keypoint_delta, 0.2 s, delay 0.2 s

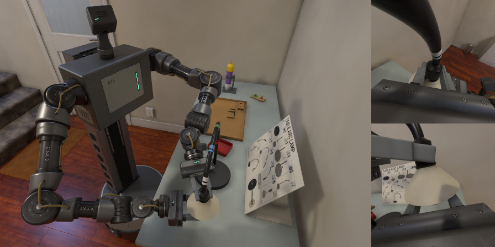R 66 677 389, 100 -1 -1, -1 0 -100, 54. L 60 597 385, 20 31 -93, -98 3 -20, 32. Base. Camera 863, 0 62 79, 100 0 0

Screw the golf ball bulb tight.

R511502551504499386445501409 L500500499532500508470502495 B500500500
